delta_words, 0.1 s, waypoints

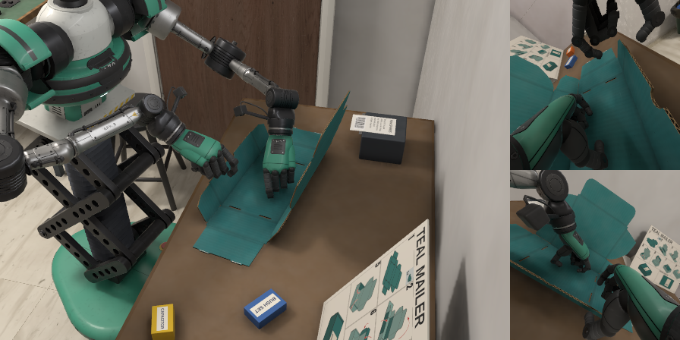R -103 783 960, 23 97 5, 90 -19 -40, 35, tips 15 12 112, 15 82 113, 6 43 75, -10 40 66, -21 39 60. L 25 860 995, 0 100 -1, 12 1 99, 32, tips 16 -14 108, 16 -79 109, 6 -43 74, -10 -41 66, -21 -39 60. Base. Camera 861, -1 63 78, 100 2 0

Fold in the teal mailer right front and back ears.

R left 9 up 15 near 20 tipaway 5 tipleft 2 close 5t500502499i500498500m500501500r499500500l500499500 L left 2 down 13 away 3 tipaway 1 close 2t503500501i500503501m500500500r500500500l500500499 B500500500
